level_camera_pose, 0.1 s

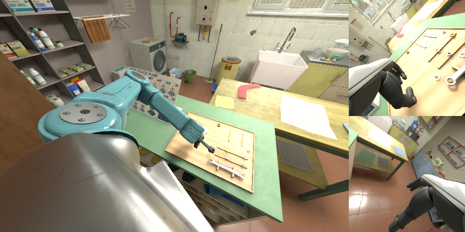R 536 316 -240, 0 100 0, 92 0 39, 96, tips 15 -12 123, 21 106 124, 4 106 125. L 128 520 334, -1 100 0, -53 -1 -85, 14, tips 17 -26 106, 17 -68 108, 6 -43 74. Base. Head 53 45. Camera 1458, 0 70 71, 100 0 0
R634579190500600500592500539096t500500500i500500500m500500500 L532630334499600500447499415014t500500500i500500500m500500500 B500500500 E500500

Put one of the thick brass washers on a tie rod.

L541633327500600500435500424015
